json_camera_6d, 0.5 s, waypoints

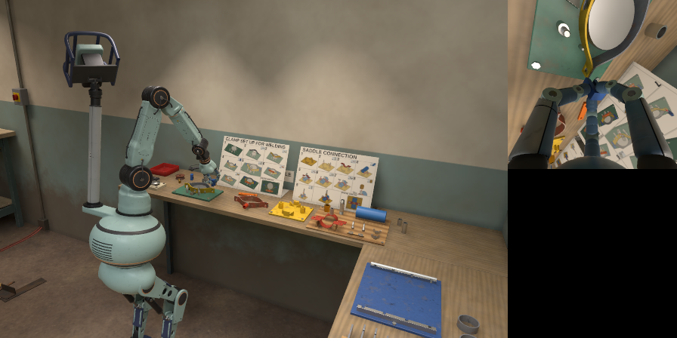R -232 67 2093, 18 73 66, 42 -67 62, 13, tips 0 -12 145, 14 6 146, -14 7 146. Base. Camera 1685, 3 -95 -32
{"arm": {"position": [-0.232, 0.067, 2.093], "rotation": [-0.891, -0.170, 0.422, 0.419, -0.667, 0.616], "gripper": 0.013, "thumb": [0.000, -0.012, 0.145], "index": [0.014, 0.006, 0.146], "middle": [-0.014, 0.007, 0.146]}, "base": [0.000, 0.000, 0.000]}

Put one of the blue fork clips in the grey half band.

{"arm": {"position": [-0.237, 0.070, 2.100], "rotation": [-0.903, -0.167, 0.395, 0.398, -0.671, 0.626], "gripper": 0.000, "thumb": [0.000, -0.010, 0.145], "index": [0.008, 0.005, 0.143], "middle": [-0.007, 0.005, 0.143]}, "base": [0.000, 0.000, 0.000]}
